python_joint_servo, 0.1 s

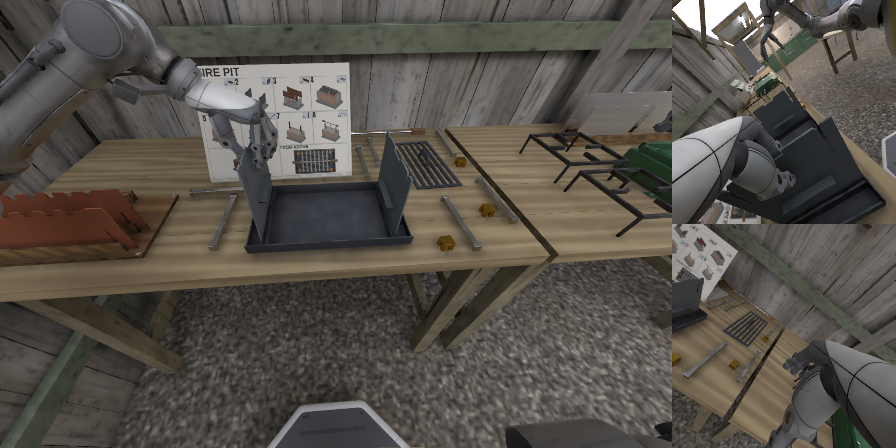R joints -11 88 59 121 97 -100 28, 403 -542 265, 0 0 -100, 100 0 0, 104, tips 9 -10 133, 25 112 135, 7 113 135, -11 113 131. L joints 68 59 -33 114 113 -78 -17, 559 124 168, -1 -10 -99, -4 99 -10, 0, tips 17 -42 134, 25 -55 136, 6 -56 135, -11 -75 133. Torso joints 583. Base. Camera 135 -6 423, 69 -5 -72, -7 -100 0
right.servo_j([-0.187, 1.528, 1.037, 2.117, 1.690, -1.747, 0.486])
right.gripper.move(0.104)
right.move_thumb(0.009, -0.010, 0.133)
right.move_index(0.025, 0.112, 0.135)
right.move_middle(0.007, 0.113, 0.135)
right.move_ring(-0.011, 0.113, 0.131)
left.servo_j([1.179, 1.035, -0.570, 1.991, 1.964, -1.357, -0.293])
left.gripper.move(0.000)
left.move_thumb(0.017, -0.042, 0.134)
left.move_index(0.025, -0.055, 0.136)
left.move_middle(0.006, -0.056, 0.135)
left.move_ring(-0.011, -0.075, 0.133)
torso.move(0.583)
base.move(0.000, 0.000, 0.000)

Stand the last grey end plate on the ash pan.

right.servo_j([-0.187, 1.527, 1.037, 2.118, 1.689, -1.748, 0.486])
left.servo_j([1.171, 1.032, -0.575, 1.993, 1.955, -1.352, -0.298])
left.move_thumb(0.021, -0.072, 0.120)
left.move_index(0.020, -0.037, 0.127)
left.move_middle(0.006, -0.047, 0.131)
